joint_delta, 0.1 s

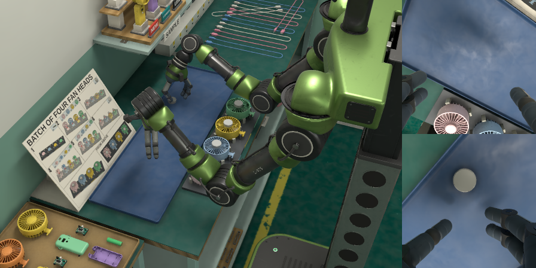R joints 11 29 87 35 -93 127, 655 -269 63, -1 1 -100, -63 -77 0, 41, tips 0 -30 145, 12 28 147, -12 28 147. L joints -7 27 109 35 -109 141, 581 103 166, 0 0 -100, 42 -91 0, 103, tips 0 61 146, 12 -59 146, -12 -59 147. Torso joints 544. Base. Camera -18 1197 1348, 27 -68 -68, -93 -37 0

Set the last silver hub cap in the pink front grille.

R520545417501524464499t500501500i500500500m500500500 L500500501500499500499t500500500i500500500m500500500 B500500500
